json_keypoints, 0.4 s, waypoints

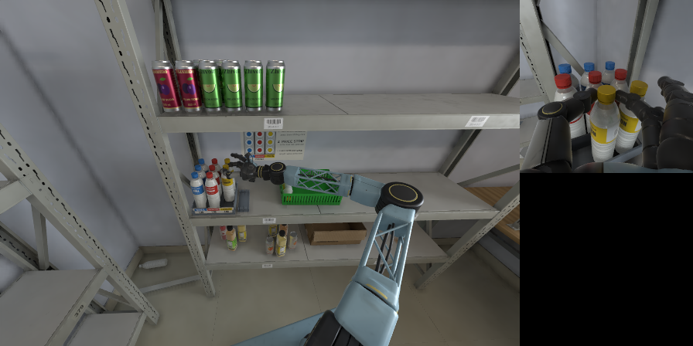R 829 138 1149, 57 81 -11, 82 -57 0, 26, tips 0 -26 175, 30 95 176, 0 23 177, -30 103 174. Base. Head -15 34. Camera 25 179 1651, 80 -22 -56, -27 -96 0
{"arm": {"points": [760.4, 40.4, 1162.3, 810.0, 151.3, 1149.3, 847.6, 124.9, 1149.2], "thumb": [0.0, -25.8, 175.0], "index": [30.3, 95.1, 175.9], "middle": [0.0, 23.5, 177.3], "ring": [-30.3, 102.5, 173.7]}, "base": [0.0, 0.0, 0.000], "head": [-0.270, 0.595]}

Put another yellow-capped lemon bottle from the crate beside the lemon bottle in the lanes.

{"arm": {"points": [760.5, 40.7, 1162.1, 807.4, 153.5, 1149.1, 850.4, 123.3, 1149.0], "thumb": [0.0, -30.0, 174.6], "index": [30.3, 100.1, 172.9], "middle": [0.0, 27.1, 176.7], "ring": [-30.3, 106.9, 171.5]}}
